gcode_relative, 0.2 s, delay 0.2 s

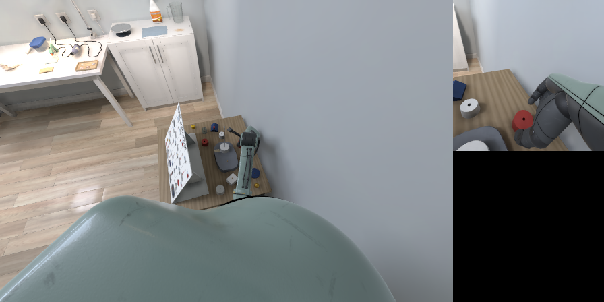R 611 290 818, 1 34 -94, 100 -5 0, 41, tips 19 15 148, 19 98 150, 8 53 90, -13 49 79. Base. Head 35 58. Camera 86 40 1609, 44 30 -85, 57 -82 0

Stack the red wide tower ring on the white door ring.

G91 G1 X0.4 Y-1.1 Z-10.5 A0.0 B0.0 C0.0 S39.0
M100 (thumb) -0.5 -3.3 0.0
M100 (index) -0.5 2.7 0.0
M100 (middle) -0.5 0.0 1.3
M100 (ring) 0.0 -0.5 1.3
